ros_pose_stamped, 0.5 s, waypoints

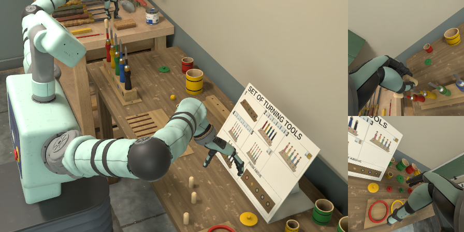R 463 -322 265, 0 0 -100, 78 -63 0, 81, tips 13 -10 103, 18 89 104, 3 90 105. L 452 668 342, 0 -1 -100, -94 -33 1, 11, tips 13 -28 105, 20 -50 106, 5 -51 105. Base. Camera -58 -1162 1146, 33 74 -58, 91 -40 0
right_pose: {position: {x: 0.4631, y: -0.3222, z: 0.2652}, orientation: {x: -0.903, y: -0.431, z: 0.000, w: 0.001}}
right_gripper: {position: 0.0806}
right_thumb: {thumb_x: 0.0126, thumb_y: -0.0104, thumb_z: 0.1033}
right_index: {index_x: 0.0178, index_y: 0.0890, index_z: 0.1043}
right_middle: {middle_x: 0.0034, middle_y: 0.0896, middle_z: 0.1053}
left_pose: {position: {x: 0.4518, y: 0.6681, z: 0.3418}, orientation: {x: 0.815, y: -0.579, z: 0.002, w: 0.007}}
left_gripper: {position: 0.0107}
left_thumb: {thumb_x: 0.0128, thumb_y: -0.0276, thumb_z: 0.1046}
left_index: {index_x: 0.0201, index_y: -0.0504, index_z: 0.1057}
left_middle: {middle_x: 0.0054, middle_y: -0.0513, middle_z: 0.1049}
base: {forward: 0.0000, left: 0.0000, turn_left: 0.000}

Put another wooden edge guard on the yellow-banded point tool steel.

right_pose: {position: {x: 0.4633, y: -0.3218, z: 0.2652}, orientation: {x: -0.903, y: -0.430, z: 0.000, w: 0.002}}
right_thumb: {thumb_x: 0.0126, thumb_y: -0.0103, thumb_z: 0.1033}
left_pose: {position: {x: 0.4568, y: 0.7266, z: 0.3102}, orientation: {x: 0.855, y: -0.519, z: -0.002, w: -0.001}}
left_gripper: {position: 0.0000}
left_thumb: {thumb_x: 0.0145, thumb_y: -0.0387, thumb_z: 0.1015}
left_index: {index_x: 0.0187, index_y: -0.0435, index_z: 0.1035}
left_middle: {middle_x: 0.0052, middle_y: -0.0465, middle_z: 0.1030}
